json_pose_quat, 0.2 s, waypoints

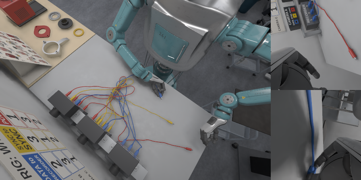R 313 127 11, 46 69 -56, -84 55 0, 2, tips 15 35 125, 16 61 125, 7 44 73. L 421 467 146, 48 69 -54, -82 57 0, 13, tips 15 -27 124, 15 -67 125, 6 -43 74. Base. Camera 658 155 809, -31 -20 -93, -63 78 4
{"right": {"position": [0.313, 0.127, 0.011], "rotation": [0.413, -0.421, 0.777, 0.221], "gripper": 0.002, "thumb": [0.015, 0.035, 0.125], "index": [0.016, 0.061, 0.125], "middle": [0.007, 0.044, 0.073]}, "left": {"position": [0.421, 0.467, 0.146], "rotation": [0.425, -0.406, 0.778, 0.221], "gripper": 0.013, "thumb": [0.015, -0.027, 0.124], "index": [0.015, -0.067, 0.125], "middle": [0.006, -0.043, 0.074]}, "base": [0.000, 0.000, 0.000]}

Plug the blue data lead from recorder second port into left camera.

{"right": {"gripper": 0.000, "thumb": [0.018, 0.058, 0.115], "index": [0.020, 0.039, 0.116], "middle": [0.007, 0.044, 0.071]}, "left": {"rotation": [0.424, -0.406, 0.779, 0.221]}}
